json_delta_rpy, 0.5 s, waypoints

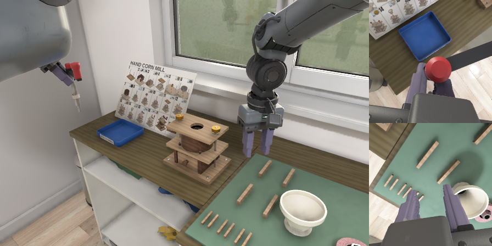R 281 -456 975, 0 0 -100, 49 -87 0, 38. L 453 239 1044, 23 -52 -82, -91 -42 0, 15. Base. Camera -299 -462 1366, 83 28 -49, 30 -95 -3

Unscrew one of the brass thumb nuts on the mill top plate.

{"right": {"position": {"x": 76.9, "y": 87.6, "z": 20.0}, "rotation": {"roll": -0.1, "pitch": 0.2, "yaw": -31.7}}, "left": {"position": {"x": 0.2, "y": 0.4, "z": 1.6}, "rotation": {"roll": -0.1, "pitch": -0.3, "yaw": 0.5}, "grip": 0.00}, "base": {"forward": 0.0, "left": -0.1, "turn_left": 0.0}}
